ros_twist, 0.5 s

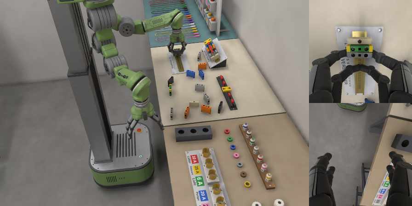R 218 -562 141, 0 0 -100, 98 22 0, 126, tips 18 -74 147, 18 74 147, -18 74 147, -18 -74 147. L 467 210 40, 2 2 -100, 100 -1 2, 44, tips 18 28 143, 18 -33 143, -18 -4 139, -18 4 139. Base. Camera 257 -1462 1057, 1 76 -65, 99 -8 -7

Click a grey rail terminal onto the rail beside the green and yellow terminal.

right_twist: {linear: {x: 0.002, y: 0.001, z: 0.000}, angular: {x: 0.00, y: 0.00, z: 0.00}}
right_gripper: {position: 0.126}
right_thumb: {thumb_x: 0.000, thumb_y: 0.000, thumb_z: 0.000}
right_index: {index_x: 0.000, index_y: 0.000, index_z: 0.000}
right_middle: {middle_x: 0.000, middle_y: 0.000, middle_z: 0.000}
right_ring: {ring_x: 0.000, ring_y: 0.000, ring_z: 0.000}
left_twist: {linear: {x: 0.009, y: -0.003, z: 0.031}, angular: {x: 0.04, y: -0.03, z: 0.00}}
left_gripper: {position: 0.045}
left_thumb: {thumb_x: 0.001, thumb_y: 0.097, thumb_z: 0.053}
left_index: {index_x: 0.000, index_y: -0.134, index_z: 0.094}
left_middle: {middle_x: 0.000, middle_y: -0.079, middle_z: 0.070}
left_ring: {ring_x: 0.000, ring_y: 0.079, ring_z: 0.070}
cmd_vel: {linear: {x: 0.000, y: 0.000}, angular: {z: 0.000}}
